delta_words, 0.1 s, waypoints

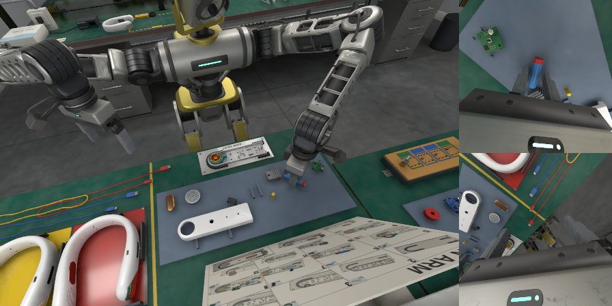R -321 373 358, 0 100 0, -92 0 39, 110. L 163 549 347, 0 100 0, -57 0 -82, 30. Base. Camera 1325, -5 77 63, 100 6 0

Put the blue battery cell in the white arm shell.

R right 0 L up 1 away 1 cw 1 close 30 B500500500
